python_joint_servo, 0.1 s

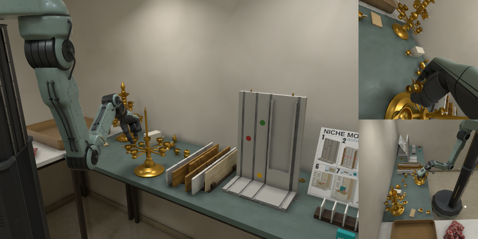R joints -71 8 112 -16 -84 -3, 302 481 959, 24 -12 -96, 42 91 -1, 19, tips 20 30 149, 20 82 150, 8 54 76, -13 52 68. Torso joints 728. Base. Camera 326 -950 1484, 15 95 -29, 99 -16 -3
arm.servo_j([-1.242, 0.148, 1.958, -0.279, -1.474, -0.046])
arm.gripper.move(0.019)
arm.move_thumb(0.020, 0.030, 0.149)
arm.move_index(0.020, 0.082, 0.150)
arm.move_middle(0.008, 0.054, 0.076)
arm.move_ring(-0.013, 0.052, 0.068)
torso.move(0.728)
base.move(0.000, 0.000, 0.000)

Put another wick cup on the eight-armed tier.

arm.servo_j([-1.242, 0.144, 1.950, -0.279, -1.462, -0.042])
arm.gripper.move(0.004)
arm.move_thumb(0.020, 0.042, 0.146)
arm.move_index(0.021, 0.071, 0.147)
arm.move_middle(0.008, 0.053, 0.076)
arm.move_ring(-0.013, 0.052, 0.067)
